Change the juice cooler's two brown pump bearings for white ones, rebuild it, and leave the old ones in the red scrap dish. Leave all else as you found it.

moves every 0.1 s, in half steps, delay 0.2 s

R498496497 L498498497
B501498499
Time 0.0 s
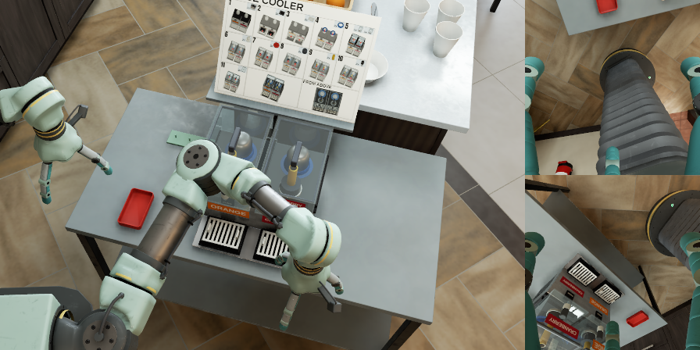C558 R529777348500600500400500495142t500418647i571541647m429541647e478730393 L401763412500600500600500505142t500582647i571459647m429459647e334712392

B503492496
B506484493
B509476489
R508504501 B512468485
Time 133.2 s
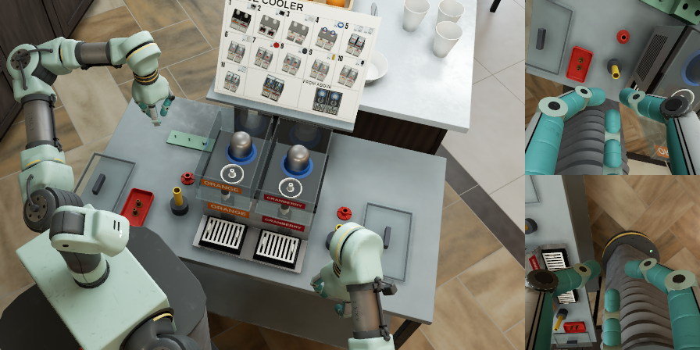C558 R549782348500600499425500434031t500477647i520512647m479512647e550751283 L440789475504600502579495561018t500517647i515491647m485491647e370747476

hold
L498496497
hold
hold
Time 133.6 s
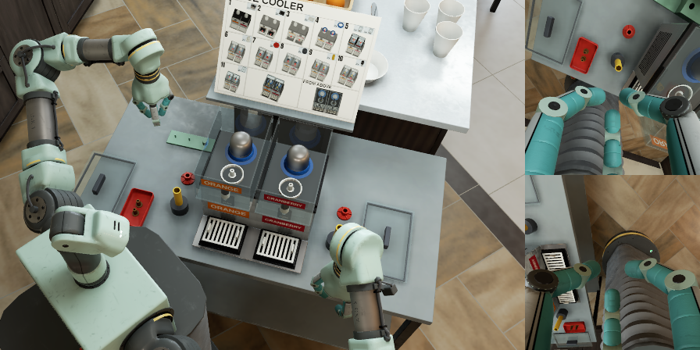C558 R549782348500600500425500434031t500477647i520512647m479512647e550751283 L440783470500600501575500567018t500517647i515491647m485491647e373744476

B500499503
B501495512
B503490525
B504484539
B506479551
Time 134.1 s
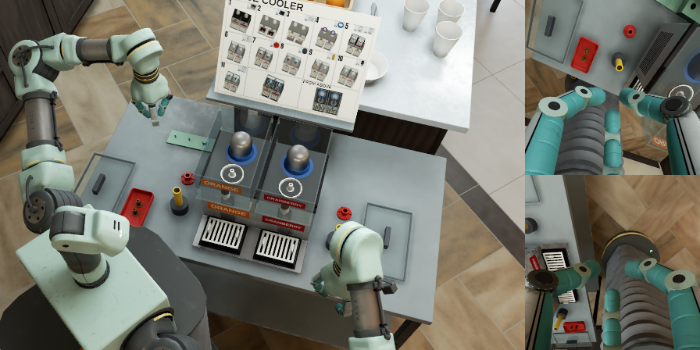C558 R549782348500600500425500433031t500477647i520512647m479512647e551751284 L440783470500600500574500567018t500517647i515491647m485491647e372744475

B507475561
B509472570
B509470576
B510469579
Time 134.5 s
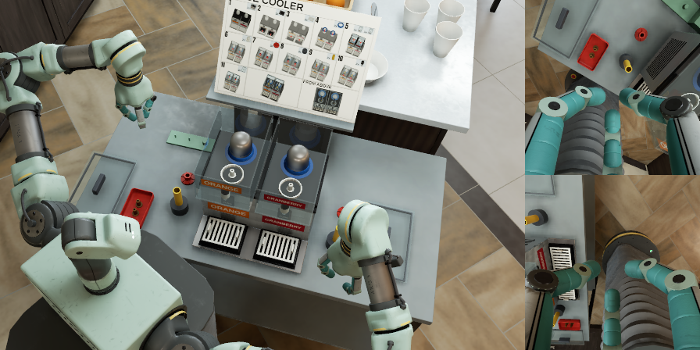C558 R554782362500600500436500423031t500477647i520512647m479512647e565751298 L429783467500600500564500577018t500517647i515491647m485491647e362744462

B510469579
B510469578
B509471574
B508474567
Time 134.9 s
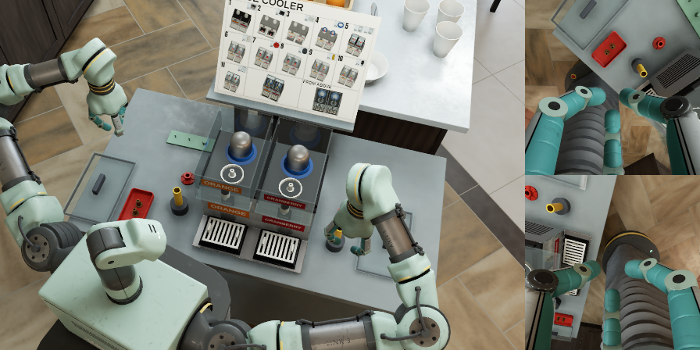C558 R559782384500600500454500411031t500477647i520512647m479512647e583751325 L413783459500600500546500589018t500517647i515491647m485491647e349744440

B507477557
B505481546
B503487534
L496498498 B502492520
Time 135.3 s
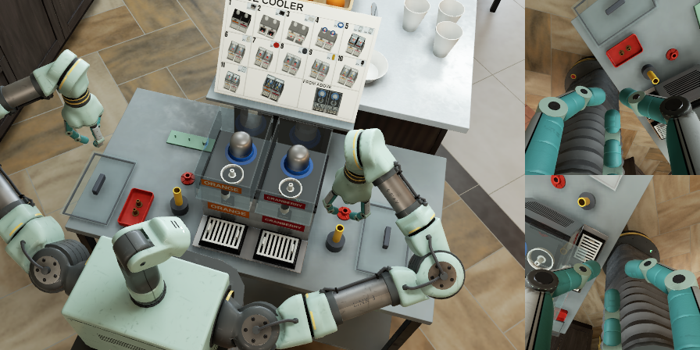C558 R559782404500600500472500404031t500477647i520512647m479512647e594751351 L402783450500600500528500596018t500517647i515491647m485491647e341744418

hold
hold
hold
hold
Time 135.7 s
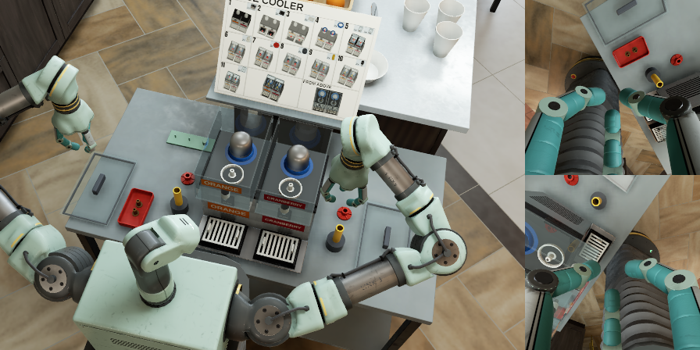C558 R558782411500600500479500402031t500477647i520512647m479512647e596751360 L398783446500600500521500598018t500517647i515491647m485491647e340744411

hold
hold
R510500517500496500500t500498500i502501500m499501500 L512514506500506500500t500507500i505497500m495497500
R523500541500490500500 L526534515500514500500t500509500i507496500m493496500
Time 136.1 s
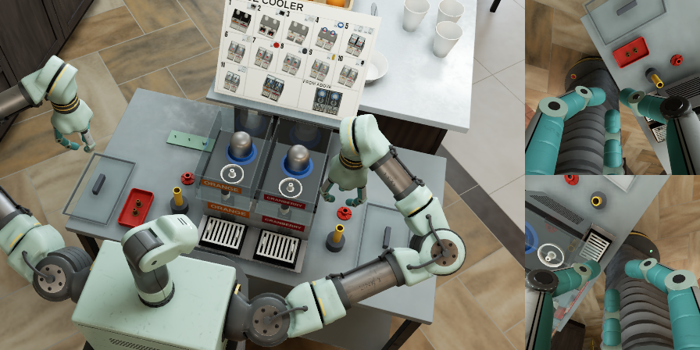C558 R557782411501600500479500402031t500477647i520512647m479512647e596751360 L397783446500600500521500598018t500517647i515491647m485491647e340744411

R538502574500482500500 L544564529500524500500t500507500
R552504601500476500500 L561586542500532500500
R562508621500470500500 L573602548500538500500
R568512629502468499500 L578610552500540500500
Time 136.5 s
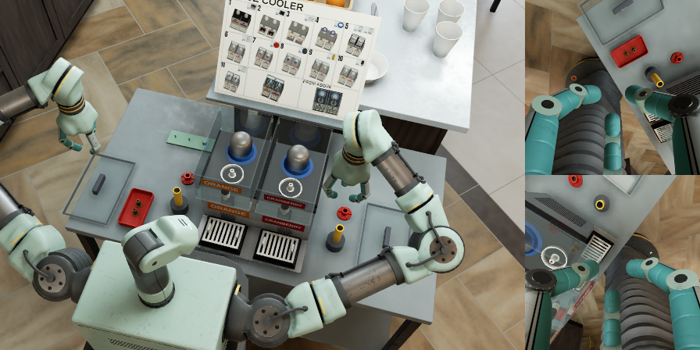C558 R560782416500600500482500402034t500475647i522513647m478512647e595750362 L400787448500600500526500596032t500525647i520488647m480488647e342745414

R568526629502464499500 L581614552502542499500
R566542623502462499500 L581614552502542499500
R558570609502458499500 L581614552502542499500
R551596592502458499500 L583614551500544497500
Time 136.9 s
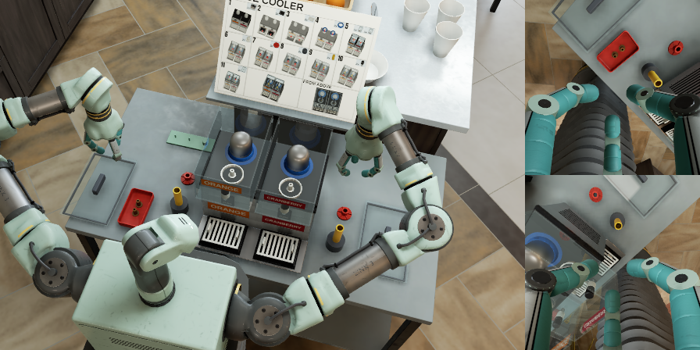C558 R568784432500600499496499400034t500475647i522513647m478513647e590747371 L410801455499600500543501590035t500525647i522487647m478487647e350751424

R536620565502458499500 L581616552500544497500
R524638542503460500500 L582616554502544499500
R513646520503462500500 L582616554502542499500
R506652508503464500500 L581614552502542499500
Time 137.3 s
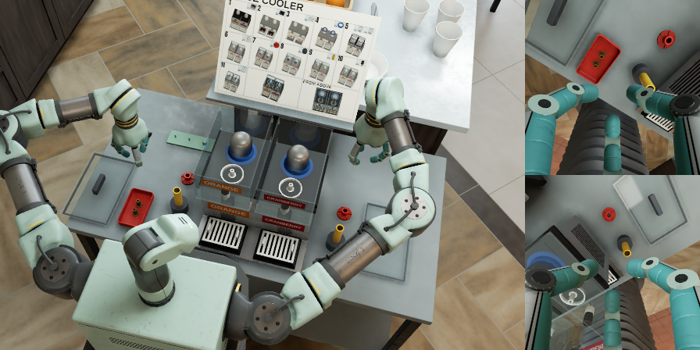C558 R578797451500600499520499402034t500475647i522513647m478513647e585752382 L424821465500600500564501577035t500525647i522487647m478487647e361759433

R500652500503466500500e508596504 L581614552502542499500
R498652497502466499500 L581614552502542499500
R498652497502468499500 L579614553502542499500
R498652497500468500500 L575608551502540499500
